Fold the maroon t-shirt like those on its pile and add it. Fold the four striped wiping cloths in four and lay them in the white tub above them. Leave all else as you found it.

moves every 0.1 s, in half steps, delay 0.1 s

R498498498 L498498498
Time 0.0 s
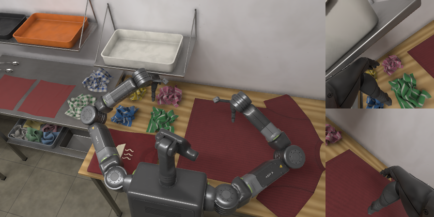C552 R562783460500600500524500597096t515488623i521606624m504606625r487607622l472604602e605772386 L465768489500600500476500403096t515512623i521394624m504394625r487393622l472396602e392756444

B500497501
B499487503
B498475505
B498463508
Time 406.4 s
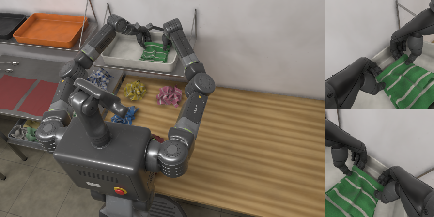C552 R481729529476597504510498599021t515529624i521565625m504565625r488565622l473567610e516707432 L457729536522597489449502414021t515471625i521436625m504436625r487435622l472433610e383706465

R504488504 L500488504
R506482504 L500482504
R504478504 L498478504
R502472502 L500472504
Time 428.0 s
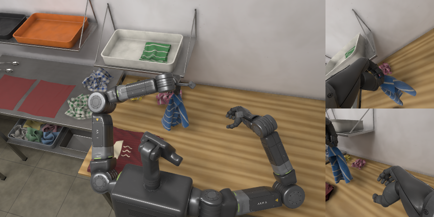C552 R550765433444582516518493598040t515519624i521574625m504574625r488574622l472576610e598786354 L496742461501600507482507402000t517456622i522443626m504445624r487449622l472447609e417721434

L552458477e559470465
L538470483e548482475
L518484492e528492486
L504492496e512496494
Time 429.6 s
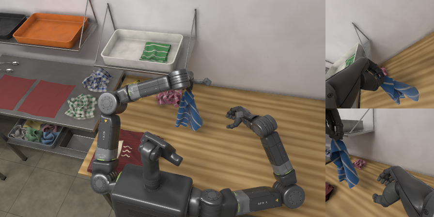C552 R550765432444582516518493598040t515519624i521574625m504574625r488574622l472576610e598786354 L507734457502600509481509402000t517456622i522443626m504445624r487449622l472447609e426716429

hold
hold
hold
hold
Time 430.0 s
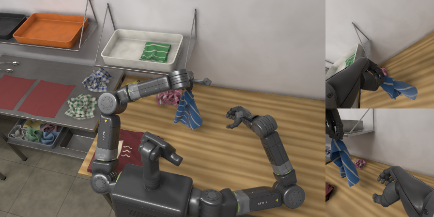C552 R550765432444582516518493598040t515519624i521574625m504574625r488574622l472576610e598786354 L507734457502600509481509402000t517456622i522443626m504445624r487449622l472447609e426716429

hold
hold
hold
hold
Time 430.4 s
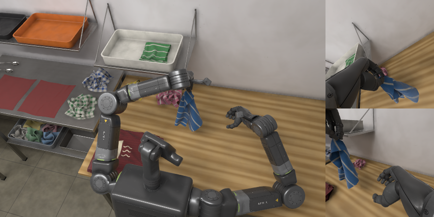C552 R550765432444582516518493598040t515519624i521574625m504574625r488574622l472576610e598786354 L507734457502600509481509402000t517456622i522443626m504445624r487449622l472447609e426716429

hold
hold
hold
hold
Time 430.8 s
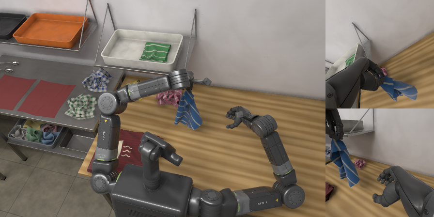C552 R550765432444582516518493598040t515519624i521574625m504574625r488574622l472576610e598786354 L507734457502600509481509402000t517456622i522443626m504445624r487449622l472447609e426716429

hold
hold
hold
hold
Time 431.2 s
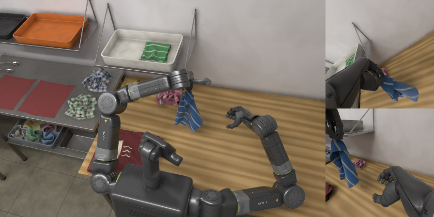C552 R550765432444582516518493598040t515519624i521574625m504574625r488574622l472576610e598786354 L507734457502600509481509402000t517456622i522443626m504445624r487449622l472447609e426716429

hold
hold
hold
hold
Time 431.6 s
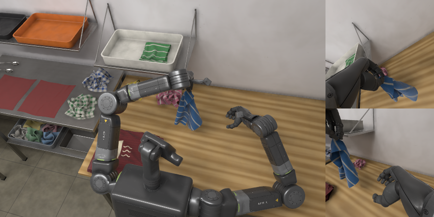C552 R550765432444582516518493598040t515519624i521574625m504574625r488574622l472576610e598786354 L507734457502600509481509402000t517456622i522443626m504445624r487449622l472447609e426716429

hold
hold
hold
hold
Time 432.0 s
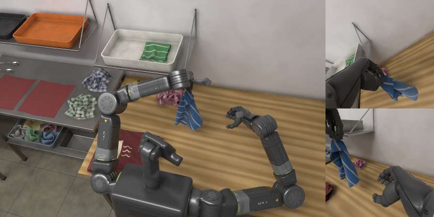C552 R550765432444582516518493598040t515519624i521574625m504574625r488574622l472576610e598786354 L507734457502600509481509402000t517456622i522443626m504445624r487449622l472447609e426716429

hold
hold
hold
hold
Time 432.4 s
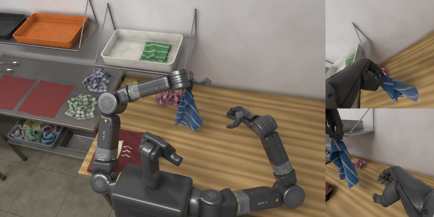C552 R550765432444582516518493598040t515519624i521574625m504574625r488574622l472576610e598786354 L507734457502600509481509402000t517456622i522443626m504445624r487449622l472447609e426716429

hold
hold
L496496498498500494500
L494496500494502486500
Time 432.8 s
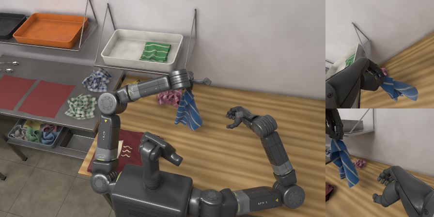C552 R550765432444582516518493598040t515519624i521574625m504574625r488574622l472576610e598786354 L507734457503600508481509402000t517456622i522443626m504445624r487449622l472447609e426717429

L490498500492504478500
L490500502490504472500
L490500502488504468500
L490500502488504466500
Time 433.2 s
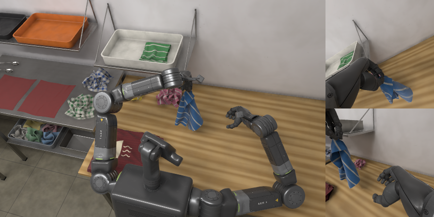C552 R550765432444582516518493598040t515519624i521574625m504574625r488574622l472576610e598786354 L506734457520598502480506402000t517456622i522443626m504445624r487449622l472447609e418721434

L490500500488506466500
L490500500488506468500e452530523
L490500500488506468500
L490500500488504468500
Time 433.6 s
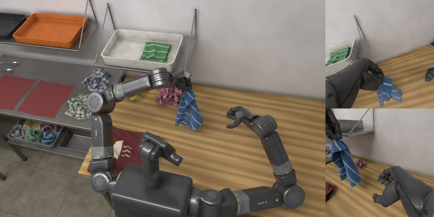C552 R550765432444582516518493598040t515519624i521574625m504574625r488574622l472576610e598786354 L506735457542591494477503403000t517456622i522443626m504445624r487449622l472447609e408727439

L490502502488504468500
L492502502488504468500
L492502502488506466500
L492502500488506466500
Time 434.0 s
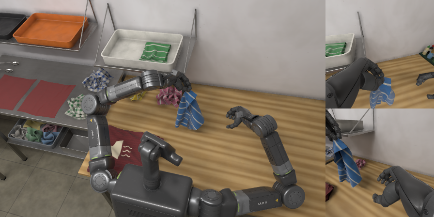C552 R550765432444582516518493598040t515519624i521574625m504574625r488574622l472576610e598786354 L505735458560578485475501403000t517456622i522443626m504445624r487449622l472447609e400736443

L490504500488506468500
L492504500488506468500
L492504502488504468500e462548509
L492502502488504468500e464548507
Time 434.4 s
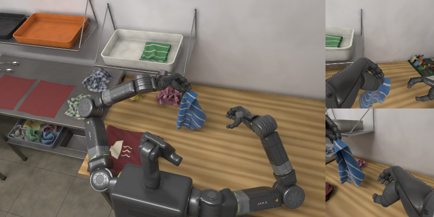C552 R550765432444582516518493598040t515519624i521574625m504574625r488574622l472576610e598786354 L505735458576562478472500404000t517456622i522443626m504445624r487449622l472447609e392745446

L492504500488504468500e468546506
L492502500488506466500
L492504500488506466500i498513495
L492504502488506466500
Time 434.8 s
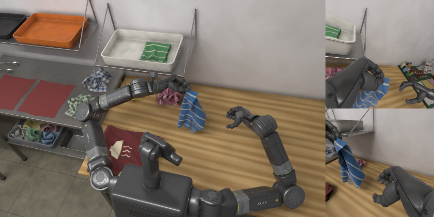C552 R550765432444582516518493598040t515519624i521574625m504574625r488574622l472576610e598786354 L504735458586541471468499405000t517456622i522443626m504445624r487449622l472447609e386755447

L494506500488504468500
L494504500488504468500
L496504500488506468500
L496504500488506468500
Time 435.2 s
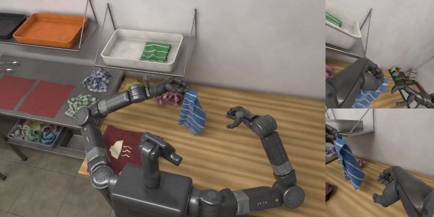C552 R550765432444582516518493598040t515519624i521574625m504574625r488574622l472576610e598786354 L504736458592519466465499406000t517456622i521443626m504445624r487449622l472447609e382766447

L496504500490504472500
L496502500494502480500
L496500498496502488500
hold
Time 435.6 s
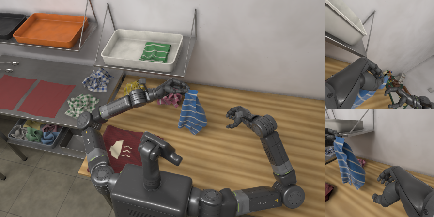C552 R550765432444582516518493598040t515519624i521574625m504574625r488574622l472576610e598786354 L504736458593504463463500407000t517456622i521443626m504445624r487449622l472447609e381773447

hold
hold
hold
hold
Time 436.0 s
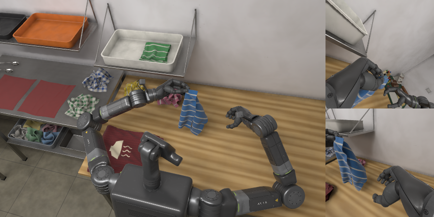C552 R550765432444582516518493598040t515519624i521574625m504574625r488574622l472576610e598786354 L504736458593503463463500407000t517456622i521443626m504445624r487449622l472447609e381773447

hold
hold
hold
hold
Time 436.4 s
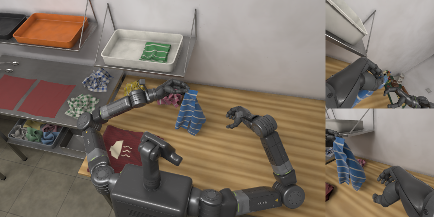C552 R550765432444582516518493598040t515519624i521574625m504574625r488574622l472576610e598786354 L504736458593503463463500407000t517456622i521443626m504445624r487449622l472447609e381773447

hold
hold
hold
hold
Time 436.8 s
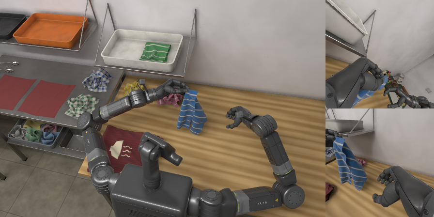C552 R550765432444582516518493598040t515519624i521574625m504574625r488574622l472576610e598786354 L504736458593503463463500407000t517456622i521443626m504445624r487449622l472447609e381773447

hold
hold
hold
hold
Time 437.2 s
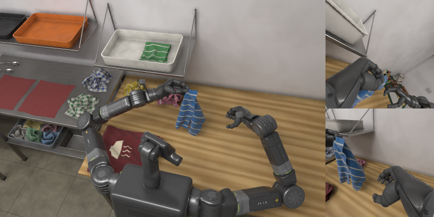C552 R550765432444582516518493598040t515519624i521574625m504574625r488574622l472576610e598786354 L504736458593503463463500407000t517456622i521443626m504445624r487449622l472447609e381773447

hold
hold
hold
hold
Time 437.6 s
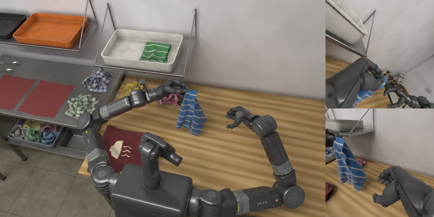C552 R550765432444582516518493598040t515519624i521574625m504574625r488574622l472576610e598786354 L504736458593503463463500407000t517456622i521443626m504445624r487449622l472447609e381773447

hold
hold
hold
hold
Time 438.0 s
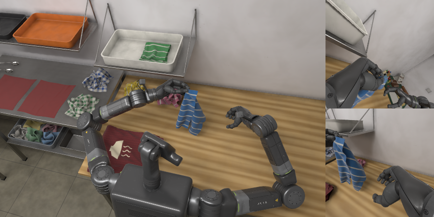C552 R550765432444582516518493598040t515519624i521574625m504574625r488574622l472576610e598786354 L504736458593503463463500407000t517456622i521443626m504445624r487449622l472447609e381773447

hold
R498496498l500501500
R498490502500500504500t500501500l500500499
R496480506498502512500t500500501
R494470514496506520500t501504500i500498500m500499500l500499500
R492462516496508524500t500501500r500499500
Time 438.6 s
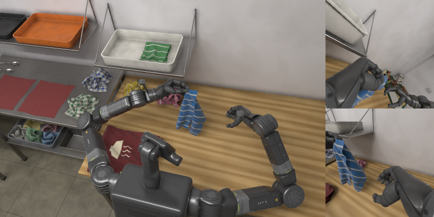C552 R549763433440579516519495598040t515520624i521574625m504574625r488574622l472576609e598786356 L504736458593503463463500407000t517456622i521443626m504445624r487449622l472447609e381773447

R490460518496510528500t501504500
R488460518494510528500t500500501m500499500l500499500
R486464518494508528500t500503500i500498500r500499500
R482464518496508528500t500499500i500499500m500499500r500499500l500498500
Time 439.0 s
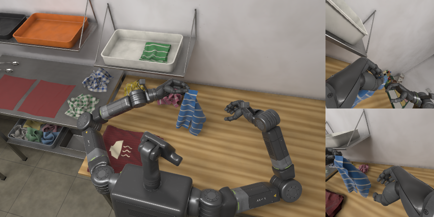C552 R547755437428567517526503597035t515522625i521572625m504573625r488573622l472575609e596784362 L504736458593503463463500407000t517456622i521443626m504445624r487449622l472447609e381773447

R480468518496510530500l500499500
R478468518494510530500t500499500m500499500r500499500l500499500
R476472518494508528500
R474474518496508528500t500501500i500499500m500498500r500498500l500499500
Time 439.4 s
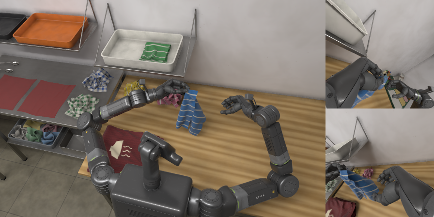C552 R543749441417553519530513595034t515522624i521571625m504572625r488572622l472574609e595785367 L504736458593503463463500407000t517456622i521443626m504445624r487449622l472447609e381773447

R474476516496510528500t500504499i500498500m500500501
R472478514496510528500t500502500m500499500l500498500
R472480514494508528500t500503500
R470482514494508530500t500507499i500497499m500498499r500499500
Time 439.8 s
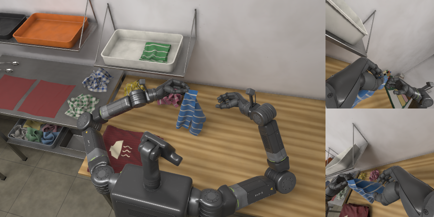C552 R538744445410537523532522592031t515524624i521569625m504571625r488570622l472572609e593786370 L504736458593503463463500407000t517456622i521443626m504445624r487449622l472447609e381773447

R468484514494508530500t500501500i500499500m500499500
R466486514496510528500t500504499i500497500m500498500r500498500l500499500
R464486513498506520500t500498501i500502501m500501501
R460486513498504512500t500504500i500499500m500499500l500498500
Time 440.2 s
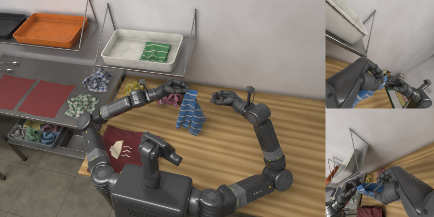C552 R532741448406520527532532589025t515528624i521567625m504569625r488569622l472571609e592788373 L503736458593503463463500407000t517456622i521443626m504445624r487449622l472447609e381773447

R456486515t500498501m500498500
R452488515t500499500m500497500r500499500
R454492513
R458494511r500499500l501499500
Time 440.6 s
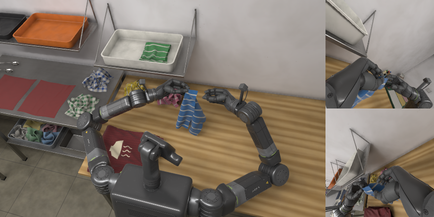C552 R523738451405517527532534588025t515528624i521567625m504567625r488568622l472570609e589786380 L503736458593503463463500407000t517456622i521443626m504445624r487449622l472447609e381773447

R464496509
R468496510i500499500m500499500r500499500
R472498508t500504500l500499500
R476498506t500501500
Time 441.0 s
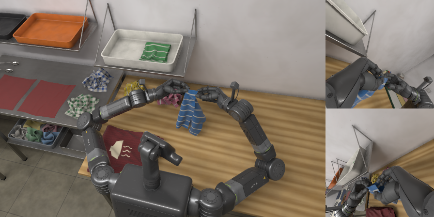C552 R516738454405517527532534588024t515527624i521566625m504566625r488567622l473569609e586785384 L503736458593503463463500407000t517456622i521443626m504445624r487449622l472447609e381773447

R482498504t500503500i500499500m500499500
R486498502t500498500m499500500
hold
Rt500498500m500501500
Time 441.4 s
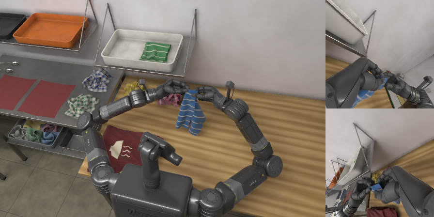C552 R513738455405517528532534588022t515529624i521565625m504566625r488567622l473568609e585785386 L503736458593503463463500407000t517456622i521443626m504445624r487449622l472447609e381773447

Ri500501500
Rt500501500m501499500r500497500l500497500
Rt501507499i500497500m500498500
Rt500502500i500499500r500498500l500498500
Rt500504500i500499500r500499500l500499500
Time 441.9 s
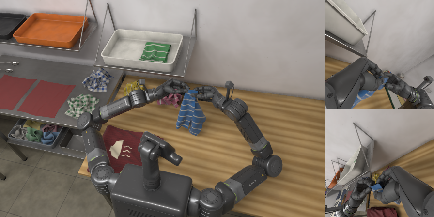C552 R513738455405517528532534588019t515531624i521565625m504565625r488564622l472566609e585785386 L503736458593503463463500407000t517456622i521443626m504445624r487449622l472447609e381773447

Rt500510498i500495499m500496499
Rt500501500i500499500m500499500
Rt500505498i500496499m500497499r500497500l500497500
Rt500497502i500499501m500498501
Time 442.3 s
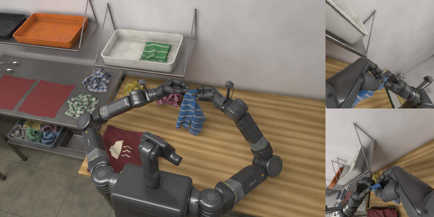C552 R513738455405517528532534588011t515536623i521562625m504562625r488563622l472565609e585785386 L503736458593503463463500407000t517456622i521443626m504445624r487449622l472447609e381773447

Rt500504500i500498500m500499500r500495500l500495500
Rt501511497i500495499m500498499
Rt500500499i500499500m500499500r499500500l500501500
Rt499494501l500502500
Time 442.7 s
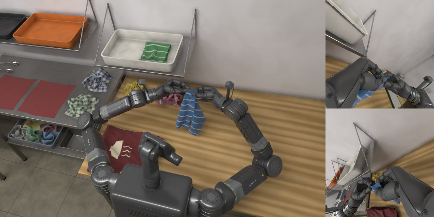C552 R513738455405517528532534588002t516542622i521558624m504560624r488559622l472560609e585785386 L503736458593503463463500407000t517456622i521443626m504445624r487449622l472447609e381773447

Rt499492502i500501501r500498500l500499500
Rt500504499i500498499m500500499r500496500l500496500
Rt502515495i500493497m500497498
Rt500499500i500501500m500499500r500499500
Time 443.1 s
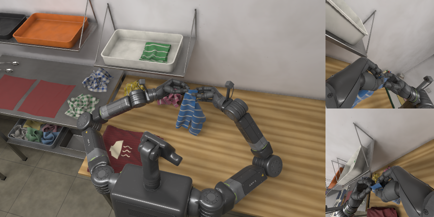C552 R513738455405517528532534588006t515538623i521558625m504560625r487557622l472559609e585785386 L503736458593503463463500407000t517456622i521443626m504445624r487449622l472447609e381773447

Rt500502500i500498500m500498500r500498500l500498500
Rt501508497i499494498m500497499
Rt502515494i499491497m500496498
Rm500496499r500498500l500498500
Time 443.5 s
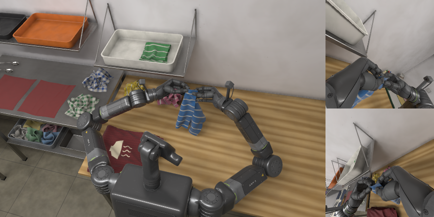C552 R513738455405517528532534588000t515543622i521556624m504557624r487554622l472557609e585785386 L503736458593503463463500407000t517456622i521443626m504445624r487449622l472447609e381773447

Ri500492498
Rt502513495i500492497
Ri500491497
Rm501496499r500499500l501499500
Rt502513495
hold
Rt501514494i499490496r500499500l500499500
Rm500495498
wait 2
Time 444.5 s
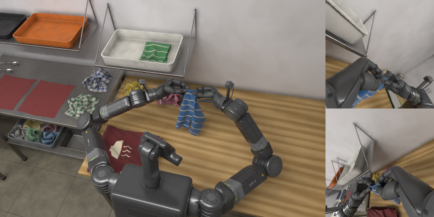C552 R513738455405517528532534588000t516543622i522556625m504556625r487552622l473554609e585785386 L503736458593503463463500407000t517456623i521443626m504445624r487449622l472447609e381773447

Lt500487495i499512496m500503499r500499500
Lt499495498i500508498m500501500r500497500l500497500
Lt499506501i500500499m500497501r500492500l501494500
Lt498510502i500498500m500496501r500492500l500493500
Lt498510502i500496500m500496501r500494500l500494500
Lt499507501i500497500
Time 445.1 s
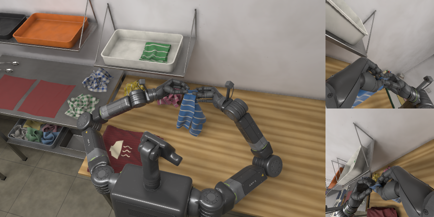C552 R513738455405517528532534588000t516543622i522556625m504556625r487552622l473554609e585785386 L503736458593503463463500407008t515464624i521441626m504441625r487441622l472440609e381773447

Lt500502500m500499500
hold
L498498498t500502500i500498500m500498500r500497500l500497500
Lt500502500
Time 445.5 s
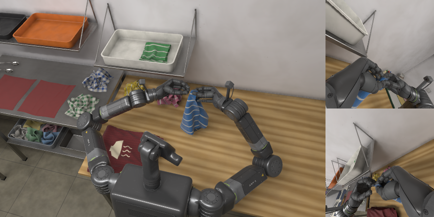C552 R513738455405517528532534588000t516544622i522556625m504556625r487552622l473554609e585785386 L503736458593503463463500407012t515467624i521440625m504440626r487440622l472438609e381773447

Li500498500m500498500e496494498
L498498498
Lt500503500i500497500m500497500r500497500l500497500
hold
